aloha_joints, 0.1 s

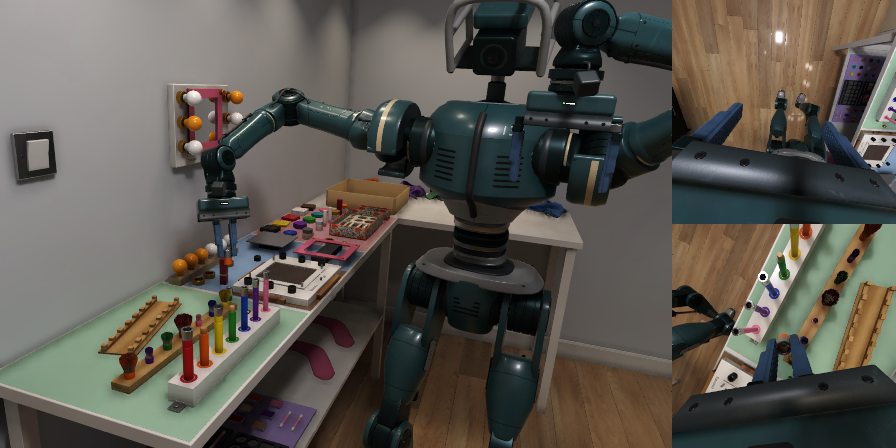R joints 40 104 -62 105 115 -56 -57, 342 -477 176, 21 29 -93, 78 -63 -2, 18. L joints 133 43 -102 107 -56 98 -117, 379 173 438, 0 0 -100, 0 -100 0, 110. Torso joints 458. Base. Camera 1166 226 556, -85 -45 -27, -48 88 5
[2.318, 0.756, -1.787, 1.864, -0.971, 1.713, -2.048, 1.00, 0.702, 1.815, -1.077, 1.840, 2.010, -0.971, -0.993, 0.16, 0.458, 0.000, 0.000, 0.000]

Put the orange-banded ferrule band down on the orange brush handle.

[2.317, 0.756, -1.787, 1.863, -0.971, 1.713, -2.049, 1.00, 0.729, 1.623, -0.952, 1.766, 1.893, -1.111, -0.991, 0.00, 0.458, 0.000, 0.000, 0.000]
